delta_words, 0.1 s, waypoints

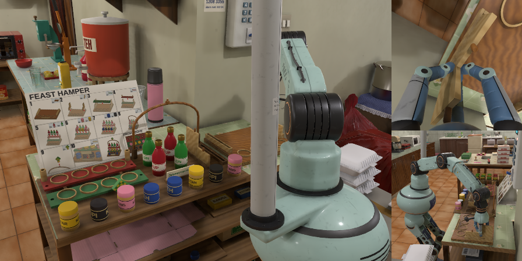R 348 566 1443, 1 100 2, -85 2 -52, 2, tips 0 -12 146, 6 6 143, -4 6 144. Base. Camera 634, 1 40 92, 100 -3 0

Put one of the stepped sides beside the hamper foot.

R down 2 tipaway 0 close 2t500507497i492496495m508495494 B500501500
